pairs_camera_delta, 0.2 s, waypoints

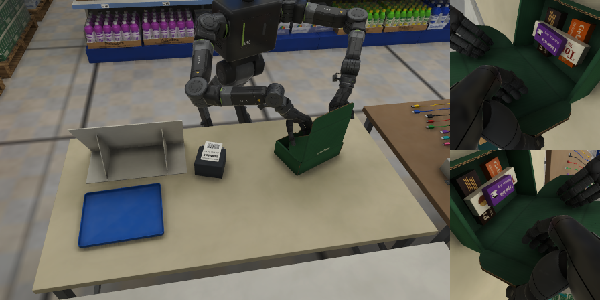R 301 -39 1291, 22 97 11, 78 -25 57, 66, tips 14 6 124, 21 86 125, 4 87 125, -12 87 121, -27 89 109. L 510 -127 1386, 41 89 19, 88 -45 18, 65, tips 15 -6 124, 21 -86 126, 4 -86 125, -13 -87 121, -27 -89 109. Base. Camera 1843, 2 -71 -71

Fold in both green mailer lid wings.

R: position x=+13 y=-13 z=+12 rotation rx=-0.2 ry=+6.0 rz=+6.0 grip=-2 thumb thumb_x=+2 thumb_y=+3 thumb_z=+0 index index_x=+0 index_y=+0 index_z=+0 middle middle_x=+0 middle_y=+0 middle_z=+0 ring ring_x=-1 ring_y=+0 ring_z=+1 little little_x=-1 little_y=+0 little_z=+0 | L: position x=-22 y=+2 z=-2 rotation rx=+0.2 ry=-6.0 rz=-6.0 grip=-3 thumb thumb_x=+2 thumb_y=-3 thumb_z=+0 index index_x=+0 index_y=+0 index_z=+0 middle middle_x=+0 middle_y=+1 middle_z=+0 ring ring_x=+0 ring_y=+0 ring_z=+0 little little_x=-1 little_y=+0 little_z=+0 | base forward=+0 left=+0 turn_left=+0.0
